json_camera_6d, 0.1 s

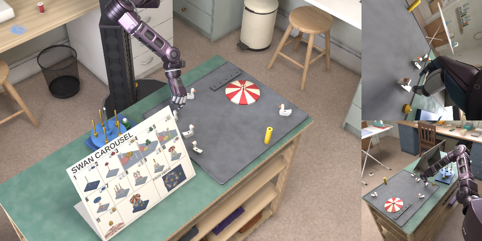R -20 -65 1825, -27 79 55, 61 58 -53, 17, tips 13 19 105, 13 60 105, 5 37 62, -8 33 55, -18 33 50. Base. Camera 2197, 0 -68 -74
{"arm": {"position": [-0.020, -0.065, 1.825], "rotation": [0.741, -0.194, 0.643, 0.614, 0.582, -0.533], "gripper": 0.017, "thumb": [0.013, 0.019, 0.105], "index": [0.013, 0.060, 0.105], "middle": [0.005, 0.037, 0.062], "ring": [-0.008, 0.033, 0.055], "little": [-0.018, 0.033, 0.050]}, "base": [0.000, 0.000, 0.000]}

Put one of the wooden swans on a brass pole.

{"arm": {"position": [-0.020, -0.048, 1.841], "rotation": [0.747, -0.189, 0.637, 0.606, 0.587, -0.536], "gripper": 0.006, "thumb": [0.013, 0.025, 0.103], "index": [0.013, 0.055, 0.105], "middle": [0.005, 0.037, 0.062], "ring": [-0.008, 0.034, 0.055], "little": [-0.018, 0.033, 0.049]}, "base": [0.000, 0.000, 0.000]}
